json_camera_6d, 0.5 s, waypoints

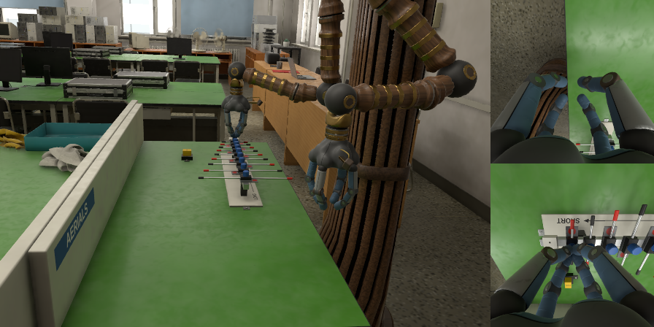R -48 -141 1979, -4 95 32, -63 22 -75, 2, tips 0 -10 181, 13 0 181, 1 11 181, -11 1 181. L 231 103 1184, -4 95 32, -63 22 -75, 36, tips 0 28 179, 28 0 179, 0 -28 179, -28 0 179. Base. Camera 624, 4 -95 -31
{"right": {"position": [-0.048, -0.141, 1.979], "rotation": [0.776, 0.232, -0.587, -0.629, 0.219, -0.746], "gripper": 0.002, "thumb": [0.000, -0.010, 0.181], "index": [0.013, 0.000, 0.181], "middle": [0.001, 0.011, 0.181], "ring": [-0.011, 0.001, 0.181]}, "left": {"position": [0.231, 0.103, 1.184], "rotation": [0.776, 0.233, -0.587, -0.630, 0.220, -0.745], "gripper": 0.036, "thumb": [0.000, 0.028, 0.179], "index": [0.028, 0.000, 0.179], "middle": [0.000, -0.028, 0.179], "ring": [-0.028, 0.000, 0.179]}, "base": [0.000, 0.000, 0.000]}

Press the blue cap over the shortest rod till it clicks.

{"right": {"position": [-0.047, -0.123, 1.983], "rotation": [0.777, 0.229, -0.587, -0.629, 0.220, -0.746], "gripper": 0.000, "thumb": [0.000, 0.016, 0.165], "index": [-0.019, 0.000, 0.159], "middle": [0.000, -0.023, 0.157], "ring": [0.025, 0.000, 0.157]}, "left": {"position": [0.232, 0.103, 1.183], "rotation": [0.775, 0.234, -0.586, -0.630, 0.219, -0.745], "gripper": 0.036, "thumb": [0.000, 0.027, 0.178], "index": [0.027, 0.000, 0.178], "middle": [0.000, -0.027, 0.178], "ring": [-0.028, 0.000, 0.179]}, "base": [0.000, 0.000, 0.000]}
